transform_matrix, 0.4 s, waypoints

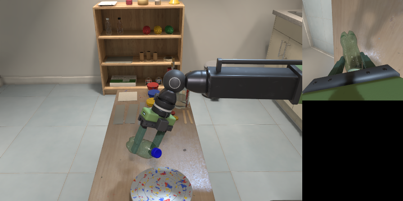R 897 6 83, 40 23 -89, -82 -35 -46, 58. Camera 860 658 644, 1 -87 -49, -100 0 -1
matrix: 0.419 -0.816 0.399 0.897 -0.907 -0.352 0.232 0.006 -0.048 -0.459 -0.887 0.083; gripper: 0.058

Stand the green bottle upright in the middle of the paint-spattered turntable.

matrix: 0.306 -0.840 0.448 0.885 -0.881 -0.072 0.468 0.048 -0.361 -0.538 -0.762 0.115; gripper: 0.056
